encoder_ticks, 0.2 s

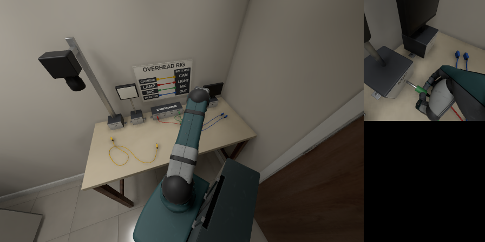R joints 75 57 74 27 64, 274 -649 890, 54 8 -84, -55 -71 -43, 1, tips 18 35 106, 18 57 108, 6 45 63. Torso joints 677. Base. Head -59 47. Camera -19 104 1629, 36 -59 -73, -86 -52 0
2900,2696,2894,2351,2781,1,18,35,106,18,57,108,6,45,63,677,0,0,2048,1379,2578

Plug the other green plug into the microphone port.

2899,2699,2891,2352,2782,0,20,52,96,23,39,95,6,45,63,677,0,0,2048,1379,2579
